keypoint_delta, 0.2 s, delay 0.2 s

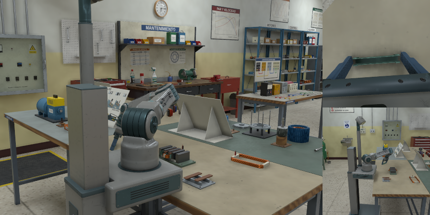R -270 536 1779, -38 92 -1, -1 1 100, 110. Base. Camera 1412, 0 17 98, 100 -1 0

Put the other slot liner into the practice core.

R500500501500501515499501483 B500500500
